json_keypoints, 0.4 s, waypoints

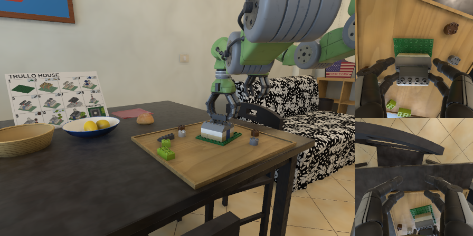R 477 -338 152, 0 0 -100, -100 2 0, 45, tips 18 -31 147, 18 30 147, -18 30 147, -18 -30 146. L 432 -62 99, 0 -4 -100, -97 -25 1, 79, tips 19 47 147, 18 -48 147, -18 -38 146, -18 38 145. Base. Camera -137 540 303, 80 -54 -26, -56 -83 -1
{"right": {"points": [476.7, -337.9, 271.8, 509.0, -338.9, 151.8, 444.0, -337.6, 151.9], "thumb": [18.4, -30.5, 147.0], "index": [18.4, 30.4, 146.6], "middle": [-18.4, 30.4, 146.8], "ring": [-18.4, -30.3, 146.3]}, "left": {"points": [431.4, -56.9, 219.1, 383.6, -74.2, 99.6, 479.5, -49.0, 98.8], "thumb": [18.6, 47.4, 146.6], "index": [18.4, -47.7, 146.6], "middle": [-18.4, -37.7, 146.0], "ring": [-18.4, 37.6, 145.4]}, "base": [0.0, 0.0, 0.000]}

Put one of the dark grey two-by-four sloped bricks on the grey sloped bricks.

{"right": {"points": [476.4, -337.5, 272.2, 508.6, -338.5, 152.1, 443.7, -337.3, 152.3], "thumb": [18.4, -30.1, 146.9], "index": [18.4, 30.1, 146.5], "middle": [-18.4, 30.0, 146.7], "ring": [-18.4, -30.0, 146.3]}, "left": {"points": [430.3, -55.0, 213.1, 384.6, -73.0, 92.8, 480.7, -46.9, 93.6], "thumb": [18.6, 47.1, 146.6], "index": [18.4, -48.0, 146.6], "middle": [-18.4, -28.9, 144.7], "ring": [-18.4, 28.2, 144.4]}, "base": [-0.1, 0.0, 0.000]}
